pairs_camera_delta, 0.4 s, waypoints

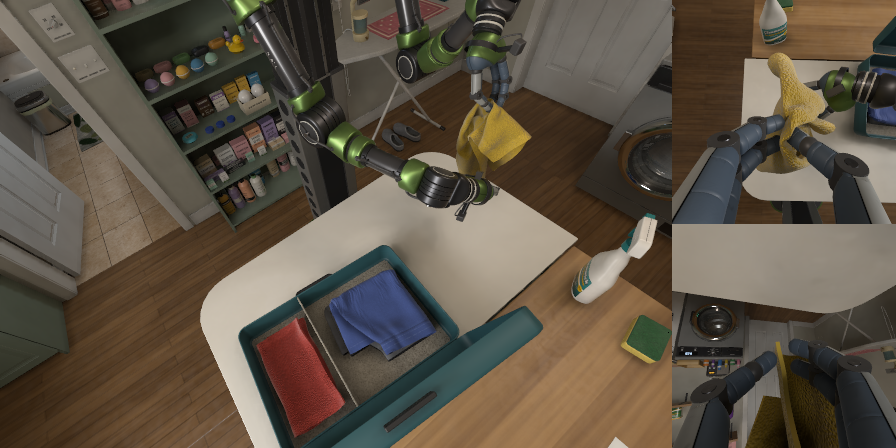R 390 -110 877, 46 -23 86, -86 -33 38, 12, tips 0 -16 145, 12 13 147, -12 13 147. L 363 -280 740, 36 78 50, -83 51 -20, 0, tips 0 10 145, 12 -8 148, -12 -6 147. Base. Camera 895, -13 -58 -81

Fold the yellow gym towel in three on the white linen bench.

R: grip=-12 thumb thumb_x=+0 thumb_y=+6 thumb_z=+0 index index_x=+0 index_y=-8 index_z=+0 middle middle_x=+0 middle_y=-8 middle_z=+0 | L: position x=+0 y=+0 z=+0 rotation rx=+0.0 ry=+0.1 rz=+0.0 thumb thumb_x=+0 thumb_y=-33 thumb_z=-22 index index_x=+0 index_y=+30 index_z=-17 middle middle_x=+0 middle_y=+27 middle_z=-16
